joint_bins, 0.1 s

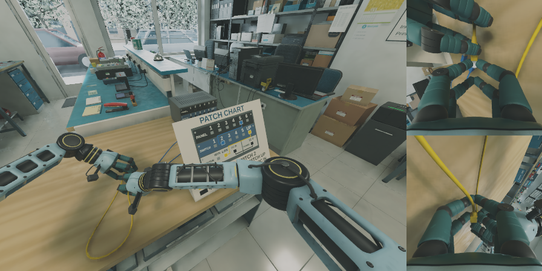R joints 80 -7 -98 79 58 -33 11, 434 288 886, 25 74 -62, -12 66 74, 0, tips 19 -4 129, 19 5 130, -19 10 130, -19 -13 131. L joints 59 71 -64 86 124 -74 -79, 496 299 892, 8 -69 -72, -9 71 -70, 1, tips 19 9 130, 19 -9 130, -19 -5 130, -19 5 130. Torso joints 637. Base. Camera 141 5 1352, 80 2 -60, 2 -100 0

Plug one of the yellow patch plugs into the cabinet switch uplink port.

128 128 128 128 128 128 128 0 128 128 128 128 128 128 128 128 128 128 128 128 128 128 128 128 128 128 128 2 128 136 130 128 115 133 128 117 133 128 139 133 128 128 128 128
